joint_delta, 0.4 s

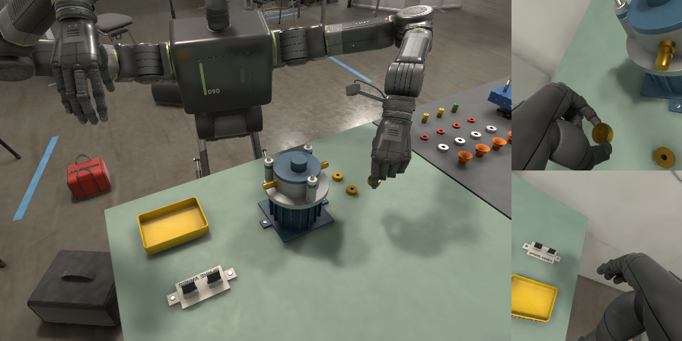R joints 135 58 -77 111 -86 101 -127, 435 -249 1129, 0 0 -100, 100 0 0, 96, tips 15 -12 123, 21 106 124, 4 106 125, -13 107 122, -28 104 102. L joints 131 68 -119 107 96 -50 8, 524 292 900, 0 0 -100, -86 50 0, 13, tips 16 -28 124, 15 -66 125, 7 -45 62, -10 -42 56, -22 -42 51. Torso joints 176. Base. Camera 1037 -51 1417, -76 10 -65, 17 98 -5

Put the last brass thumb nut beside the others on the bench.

R502500501499501502500500t500500500 L422498457508417605533487t501490498i501509497m500501501r500501501l500500500 T499 B500500500
